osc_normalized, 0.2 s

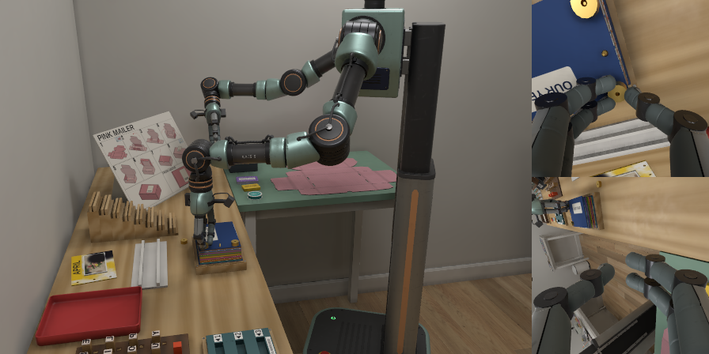R 577 15 215, -31 71 -63, 25 -58 -78, 10, tips 0 -14 146, 12 13 146, -12 13 146. L 421 540 86, 0 -1 -100, -10 100 -1, 8, tips 0 13 144, 12 -13 146, -12 -12 146. Base. Camera -32 1619 668, 24 -91 -33, -97 -25 -1

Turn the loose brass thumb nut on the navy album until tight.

[0.000, 0.000, 0.000, 0.000, 0.000, 0.000, 0.84, 0.000, 0.000, 0.000, 0.000, 0.000, 0.000, 0.000, 0.000, 0.000, 0.005, -0.004, -0.006, -0.001, -0.006, -0.681, 1.00, 0.000, 0.000, 0.000, 0.000, 0.000, 0.000, 0.000, 0.000, 0.000, 0.000, 0.000, 0.000]
